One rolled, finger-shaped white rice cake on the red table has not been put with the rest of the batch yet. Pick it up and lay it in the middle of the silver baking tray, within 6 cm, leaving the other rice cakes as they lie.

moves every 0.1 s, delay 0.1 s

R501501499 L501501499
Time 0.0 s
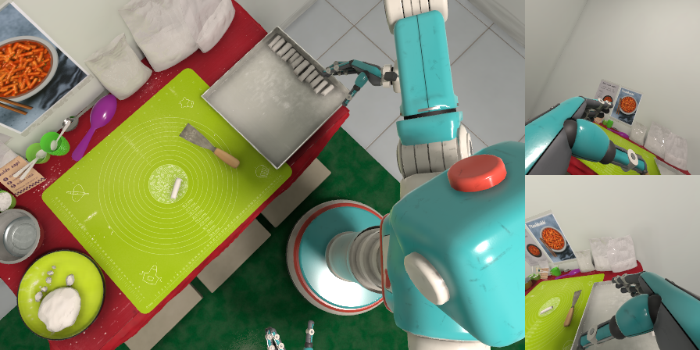C580 R537683325423543453453511588064t510492581i514569582m503570583r492570580l481569568e554623331 L514684211488501599593536511063t510508581i514431582m503430583r492430580l481431568e580671170

Rm500499500
Ri499500500m500487499r500493501l500499501
Ri497500500m500471490r500472496l501484505
Ri496500500m501463475r501461481l504464497
Rm501473472r502466465l505459479
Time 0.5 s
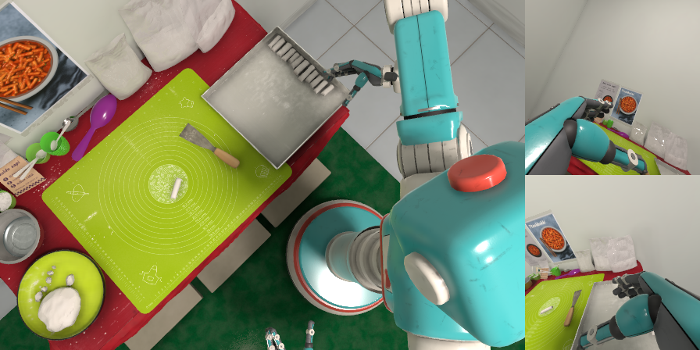C580 R537683325423543453453511588057t510492581i512569582m502548578r492552580l482559571e554623331 L514684210488501599593536510063t510508581i514431582m503430583r492430580l481431568e580671170

Rm501488479r501483468l503474470
Rr501496482l501492476
Rm501499495r500500494l500500488
Rm500500496l500500497
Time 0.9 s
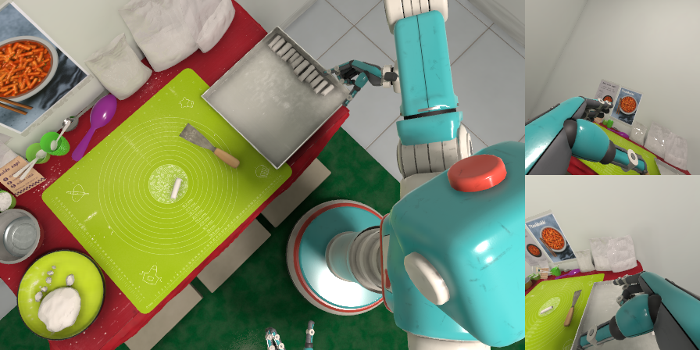C580 R537683325423543453453511588047t510492581i510569582m504529552r493526545l486525543e554623331 L514684210488501599593536511063t510508581i514431582m503430583r492430580l481431568e580671170

R500502499l501500499
R498506496499498500500m500500499l500500499
R495512491497495500500
R490520485495491500500l500500499
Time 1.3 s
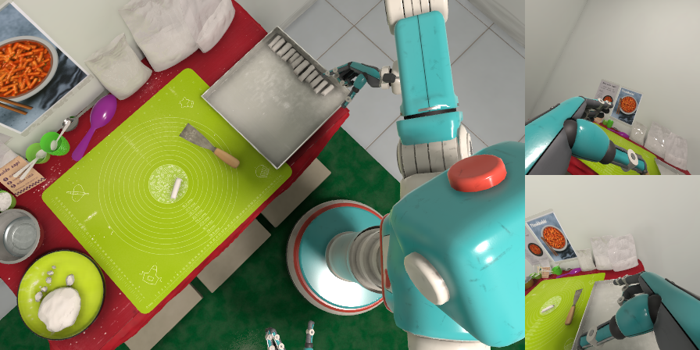C580 R537684324423543452452512587047t510492581i510569582m504529549r493526544l486525541e554624332 L514684210488501599593536511063t510508581i514431582m503430583r492430580l481431568e580671170

R484526479494486501500e510513502
R478530473495482502500e513519502
R472533468498479502500
R464535464502476502500l500501500
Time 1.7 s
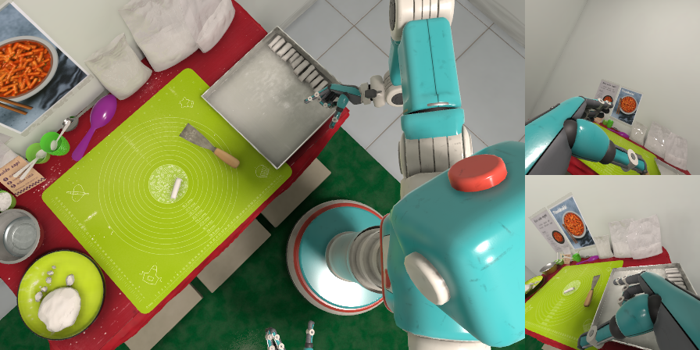C580 R529695314435537433434517573047t510492581i510569582m504529549r493526544l486525540e559631332 L514684210488501599593536511063t510508581i514431582m503430583r492430580l481431568e580671170

R457534462507475503500
R450531463512475504500e496539492
R443528467517477504500
R436523472521481504500
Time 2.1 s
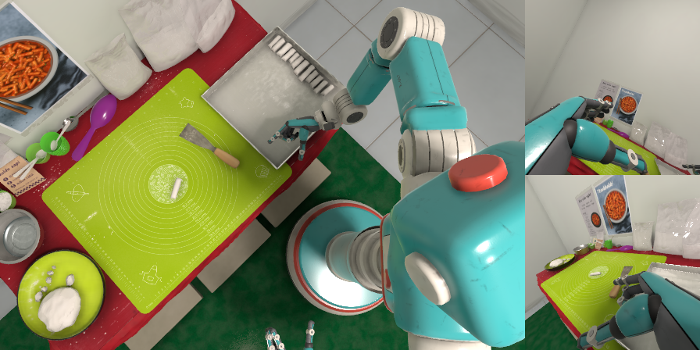C580 R510709298460543419412506547047t510492581i510569582m504529549r493526544l486526540e561647330 L514684210488501599593536511063t510508581i514431582m503430583r492430580l481431568e580671170

R432516478524485503500
R430508483526490502500
R432501488526495500500
R438495492523498498500e467519475
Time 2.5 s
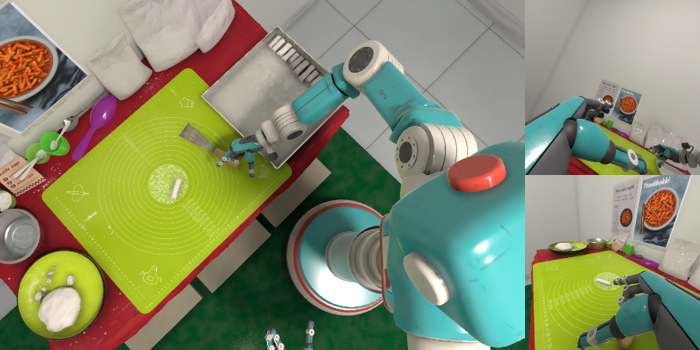C580 R485715290472565430405491529047t510492581i510569582m504529549r493526544l486526540e550661323 L514684210488501599593536511063t510508581i514431582m503430583r492430580l481431568e581671170

R446490496520501496500e465510476
R453486498518503496500e467504478
R464486497514504495500e472502480
R474487497511503495500e477499483
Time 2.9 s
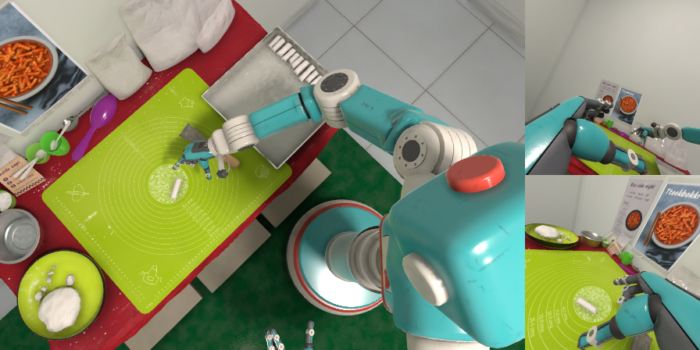C580 R460710287476586455404487525047t510492581i510569582m504529549r493526544l486526540e536667312 L514684210488501599593536511063t510508581i514431582m503430583r492430580l481431568e581671170

R482490497508503496500
R490494498505502498500
R496497499
hold
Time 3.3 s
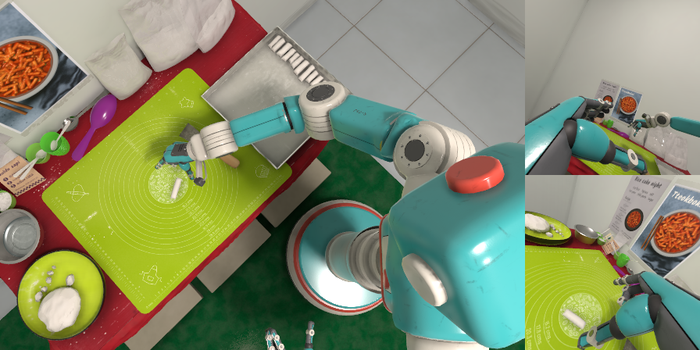C580 R453707287479591464405488528047t510492581i510569582m504529549r493526544l486526540e529667306 L514684210488501599593536511063t510508581i514431582m503430583r492430580l481431568e581671170

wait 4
R502501500
hold
hold
R501501500
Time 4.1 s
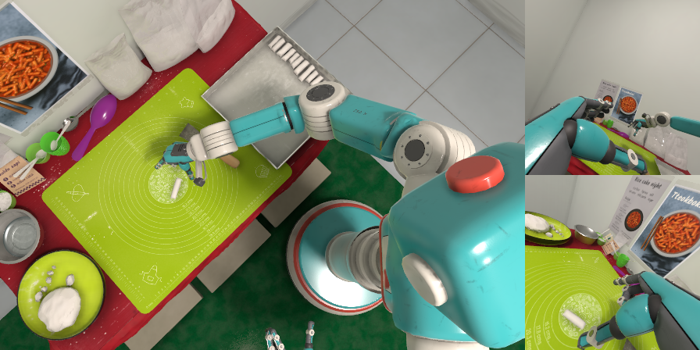C580 R453706287479591464405488528047t510492581i510569582m504529549r493526544l486526540e529667306 L514684210488501599593536511063t510508581i514431582m503430583r492430580l481431568e581671170

R501505500e500505497 L500505500e496500495
R501512499e500516495 L500512500e493503489
R501521499500500499500e501525495 L501520500e491508486
R501526500e500529494 L501526500e490513487
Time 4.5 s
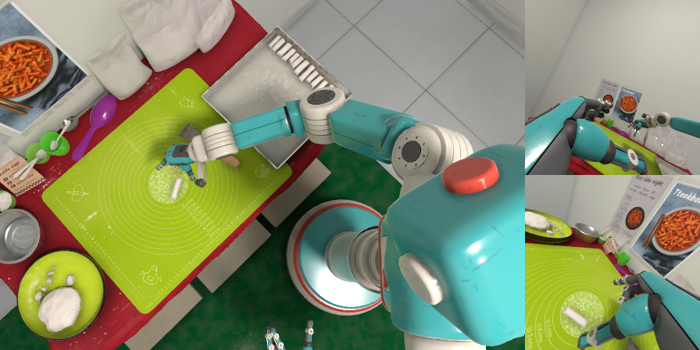C580 R453710286479591464405489528047t510492581i510569582m504529549r493526544l486526540e530670305 L514687210488501599593536511063t510508581i514431582m503430583r492430580l481431568e579671168

R501528500e500529494 L500528500500500500500e489515489
R501525500e500527496 L500525500e491515491
R500522501e500526497 L501522500e493514491
R500520500e500526497 L501521500e492513491
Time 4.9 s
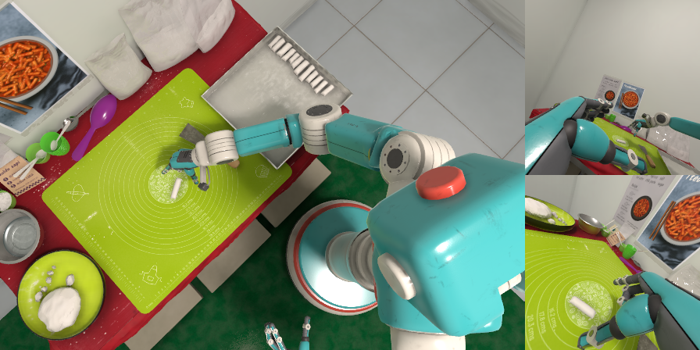C580 R453721286479591464405489528047t510492581i510569582m504529549r493526544l486526540e530682303 L514698210488501599593536511063t510508581i514431582m503430583r492430580l481431568e576678164

R501516500e500526498 L501518500e492511490
R501508500500500501500e501519499 L500510500e493505490
Re500509499 Le495500493
hold
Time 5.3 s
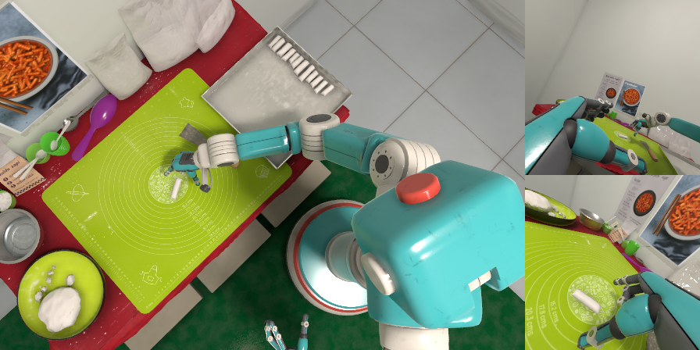C580 R453726286479591464405489528047t510492581i510569582m504529549r493526544l486526540e531693302 L514703210488501599593536511063t510508581i514431582m503430583r492430580l481431568e573682160

hold
L501501500
hold
R500502500t500511501i500493501
R498503499t500514501i500488501
R497505498t500513500i500487500
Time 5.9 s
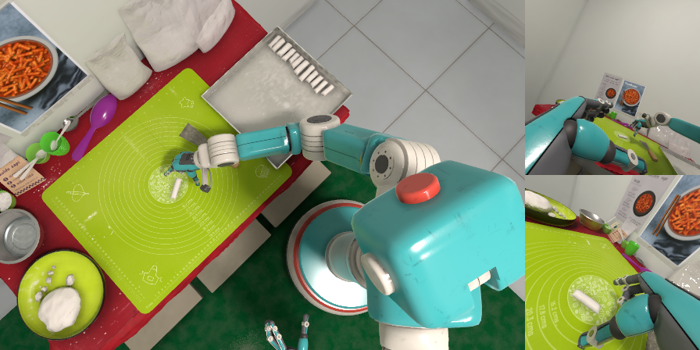C580 R453726286479591464405489528044t510494582i510568582m504529549r493526544l486526540e531693302 L514703210488501599593536511063t510508581i514431582m503430583r492430580l481431568e572682160

R496507497t500509500i500489500
R495510497t500508500
R494512496t500499500i500499500r500500499l500500499
R494512497t500496500i500499500r500500499
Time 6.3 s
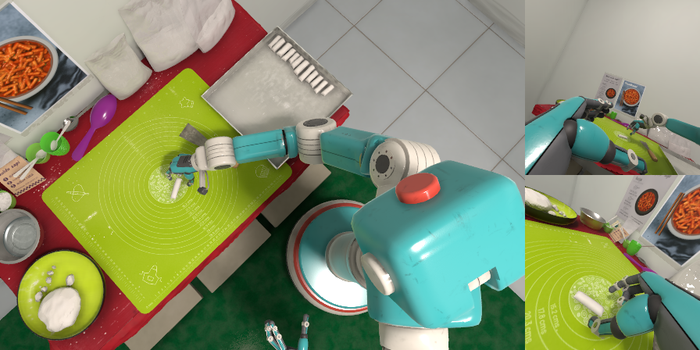C580 R451728285479591464405489528022t510509582i510553583m504529549r493526544l486526540e529693300 L514703210488501599593536511063t510508581i514431582m503430583r492430580l481431568e572682160

R495512497t500502500i500497500r501500500
R497512498t500504500i500496500r500500501l501500500
R498511498
R498509498i500497500
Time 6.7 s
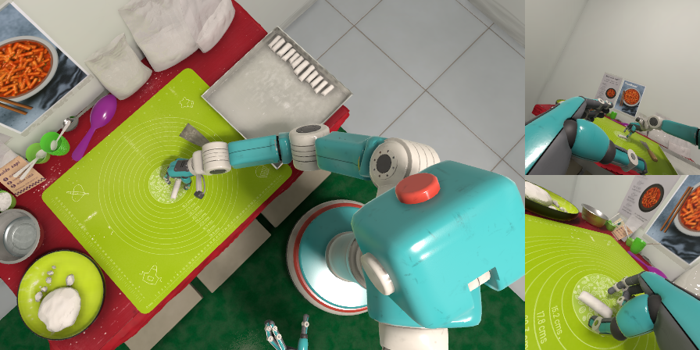C580 R449733284479591464405489528020t510510582i510550583m504529549r494526544l486526539e526692296 L514703210488501599593536511063t510508581i514431582m503430583r492430580l481431568e572682160

R498508498t500502500m500500499r500500499
R499507498t500502500i500499500m500499500
R499506499t500502500i500498500m500500499
R500505499m500500501
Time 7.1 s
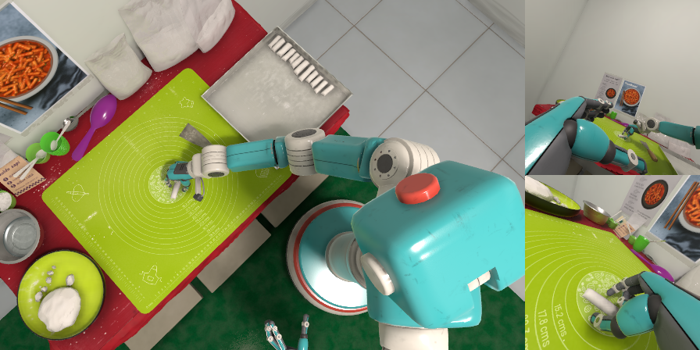C580 R448737283479591464405489528016t510512582i510548583m504529549r493526543l486526539e524692294 L514703210488501599593536511063t510508581i514431582m503430583r492430580l481431568e572682160

Rt500502500i500497500m500501500
Rt500502500i500499500m500500501
Rt500502500
Rt500502500i500501500
R500501500t500504500i500497500
Rt500506500i500494500
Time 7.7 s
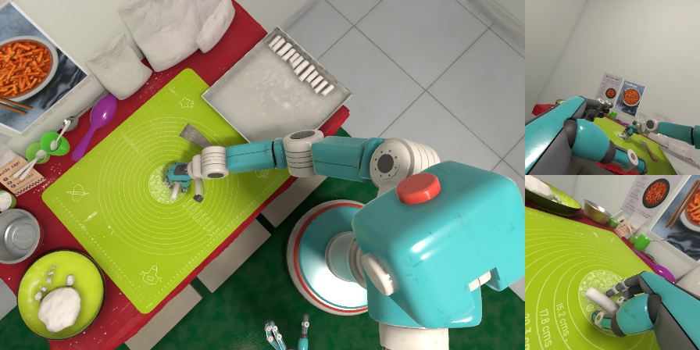C580 R448737283479591464405489528013t510514582i510546583m504529549r494526543l486526539e523692293 L514703210488501599593536511063t510508581i514431582m503430583r492430580l481431568e572682160

Rt499507500
Rt499504499i500497499
Rt500503499i501497499m500500499
Rt500503499
Rl500500499
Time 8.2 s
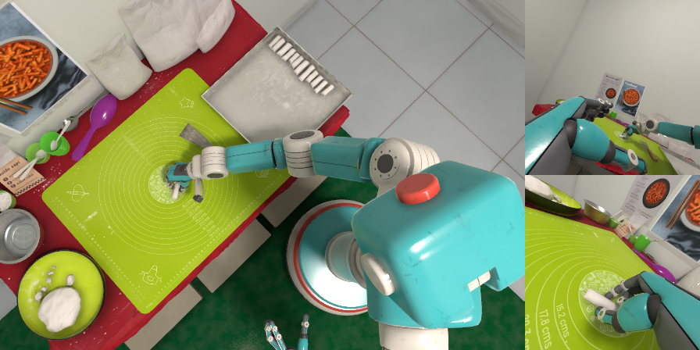C580 R448738283479591464405489528005t510520582i510540582m504529549r494526543l486526539e523691293 L514703210488501599593536511063t510508581i514431582m503430583r492430580l481431568e572682160

Ri500498500m500500499
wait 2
R501495500
R501489501
R503482503
R505477504
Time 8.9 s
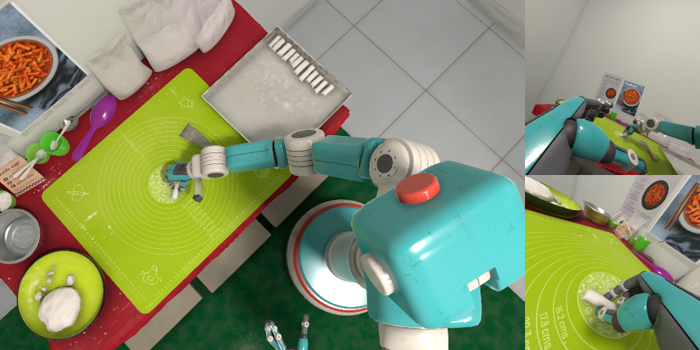C580 R448735283479591464405489528003t510521582i511539583m504529548r494526543l486526538e524692294 L514703210488501599593536511063t510508581i514431582m503430583r492430580l481431568e572682160

R509477507
R511481509
R508489507
hold
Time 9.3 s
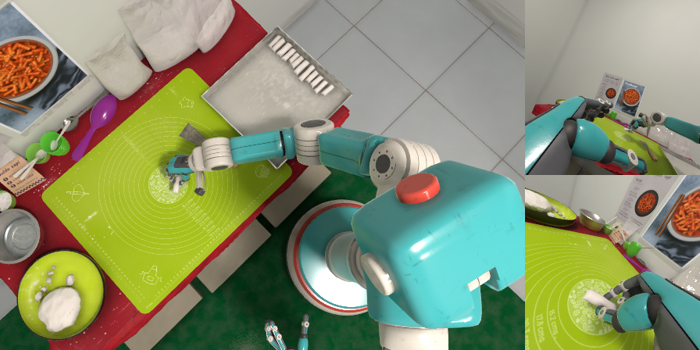C580 R451726285479591464405489528003t510521582i511539583m504529548r494526543l486526538e529693300 L514703210488501599593536511063t510508581i514431582m503430583r492430580l481431568e572682160

hold
hold
hold
R509496508500504500500
R518492517500510500500
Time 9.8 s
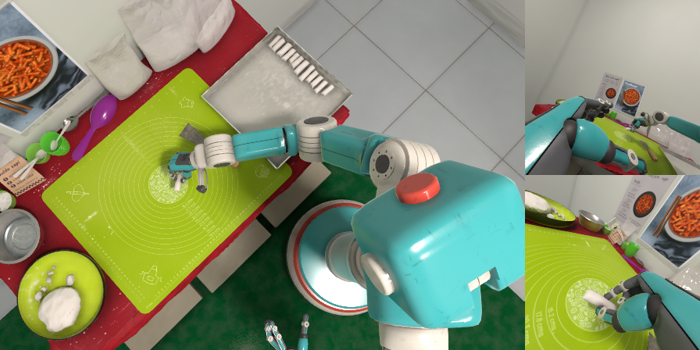C580 R451725286479591464405489528003t510521582i511539583m504529548r494526543l486526538e529693301 L514703210488501599593536511063t510508581i514431582m503430583r492430580l481431568e572682160

R528489526500515500500
R534489531500517499500
R537491534501519499500
R538493535501519499500
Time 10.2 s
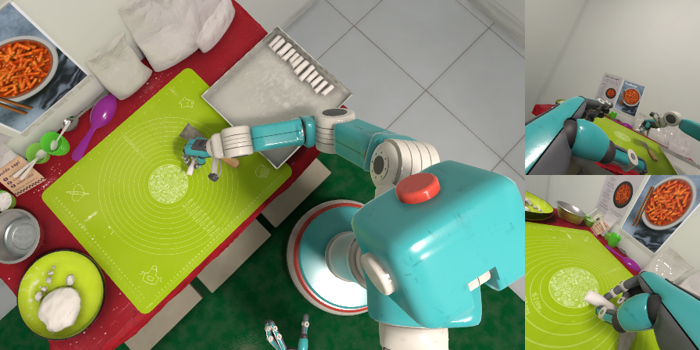C580 R462721296473591469411489545003t510521582i511539583m504529548r494526543l486526538e541695307 L514703210488501599593536511063t510508581i514431582m503430583r492430580l481431568e572682160

R539495535500519500500
R539497535500519500500
R539500535500520499500
R539502535501520499500
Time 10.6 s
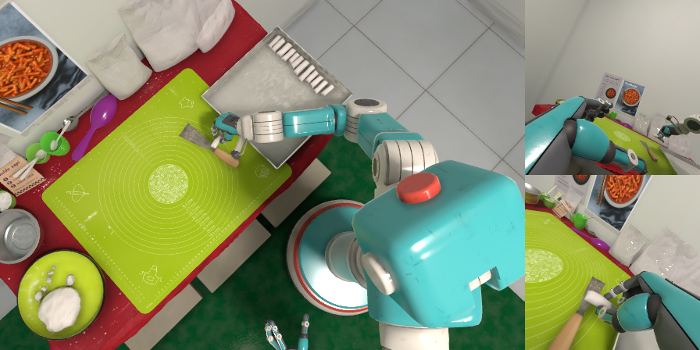C580 R477718311466591478427489568003t510521582i511539583m504529548r494526543l486526538e556695312 L514703210488501599593536511063t510508581i514431582m503430583r492430580l481431568e572682160

R539504535501520499500
R539506535500519499500
R538510534500519499500
R537514533501519499500
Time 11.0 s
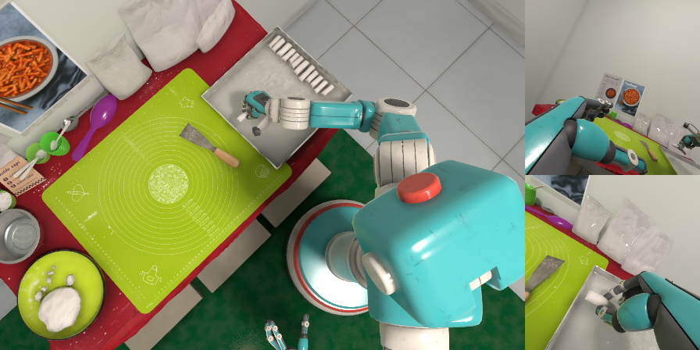C580 R491719325463592487447490584003t510521582i511539583m504529548r494526543l486526538e570694311 L514703210488501599593536511063t510508581i514431582m503430583r492430580l481431568e572682160

R533519530501519500500e516500491
R529523526500517500500e510502491
R521526519500512499500
R513527512500507499500
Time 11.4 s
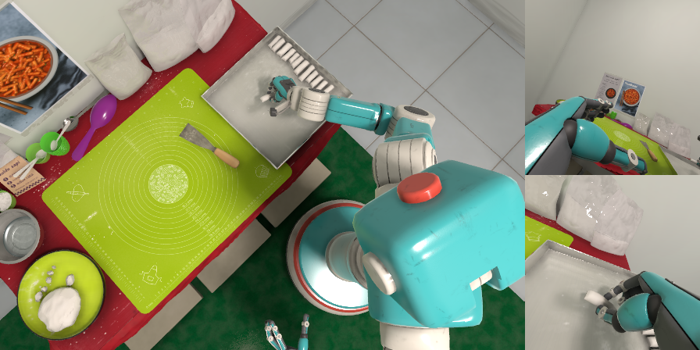C580 R507726340461592499474490596003t510521582i511539583m504529548r494526543l486526538e577694306 L514703210488501599593536511063t510508581i514431582m503430583r492430580l481431568e572682160

R506524506
R503518502
R501510500
hold
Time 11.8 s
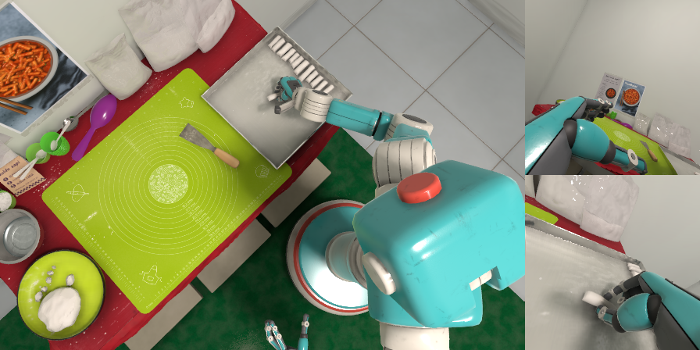C580 R511735343462592501480490597003t510521582i511539583m504529548r494526543l486526538e576696303 L514703210488501599593536511063t510508581i514431582m503430583r492430580l481431568e572682160

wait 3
Rt500498500i499503500m500500501l500500501
Rt500495500i499506500
Rt500494500i499507500r500500501
Ri500505500
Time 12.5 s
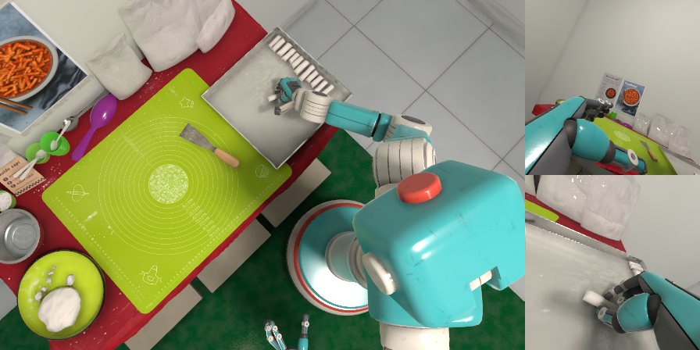C580 R511736343462592501480490597005t510520582i510541583m504529548r494526543l486526539e576696303 L514703210488501599593536511063t510508581i514431582m503430583r492430580l481431568e572682160

hold
hold
hold
R501497500t500488500i500512500
R501488500t500477499i500523499
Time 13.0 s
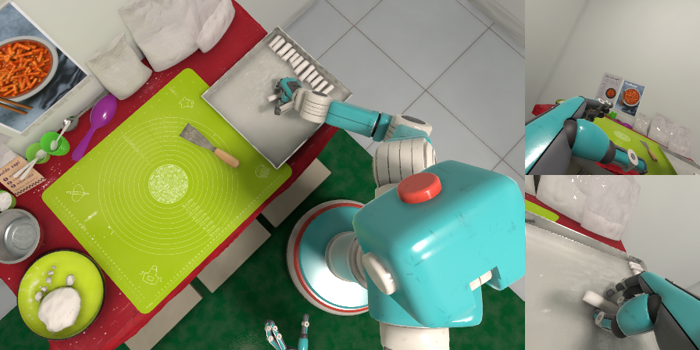C580 R511736343462592501480490597012t510515582i510546583m504529549r494526544l486526539e576696303 L514703210488501599593536511063t510508581i514431582m503430583r492430580l481431568e572682160

R503477500t500479499i500521499
R505466500
R508461500
R510460499e514483511
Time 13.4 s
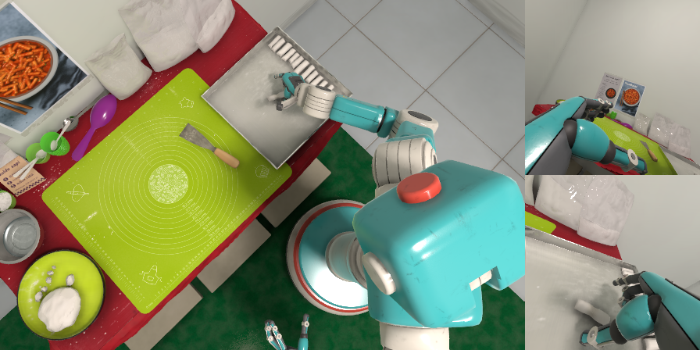C580 R512727343462592501480490597045t510494581i510569582m504529549r494526544l486526539e579694305 L514703210488501599593536511063t510508581i514431582m503430583r492430580l481431568e572682160

R511464499e513484510
R511470499e511486508
R508479499
R504491499
